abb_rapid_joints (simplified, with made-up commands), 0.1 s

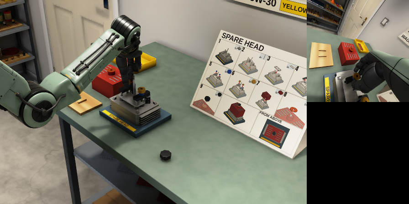R joints 7 29 85 23 -84 -38, 724 18 140, 0 -1 -100, 83 56 0, 27, tips 19 33 149, 31 79 150, 8 80 150, -13 49 79. Torso joints 752. Base. Camera -168 -759 785, 68 51 -53, 59 -80 0
MoveAbsJ [6.8,28.7,84.8,23.1,-84.3,-37.6], v10, fine, tool0;
g_MoveTo 27.4;
Set_thumb [19.4,33.0,148.7];
Set_index [30.6,79.4,150.0];
Set_middle [7.8,79.7,150.1];
Set_ring [-13.5,48.6,79.1];
Set_torso [752.1];
Set_base [0.0,0.0,0.0];

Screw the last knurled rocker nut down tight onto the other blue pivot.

MoveAbsJ [8.7,33.1,77.1,31.1,-89.1,-53.5], v400, fine, tool0;
g_MoveTo 19.8;
Set_thumb [19.4,36.1,148.7];
Set_index [30.6,76.3,150.0];
Set_middle [7.8,76.5,150.1];
Set_ring [-13.3,48.6,79.6];
